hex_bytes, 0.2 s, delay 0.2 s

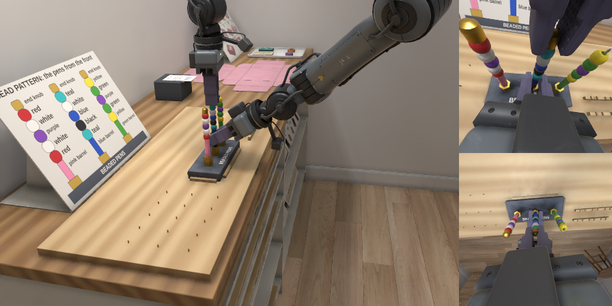R -53 315 983, 0 100 0, 14 0 99, 12. L -53 417 984, -79 53 30, 35 0 94, 19. Base. Camera 502, -2 42 91, 100 4 0

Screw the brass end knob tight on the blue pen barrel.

800800800800800800BD6800800800800800800FFF800800800
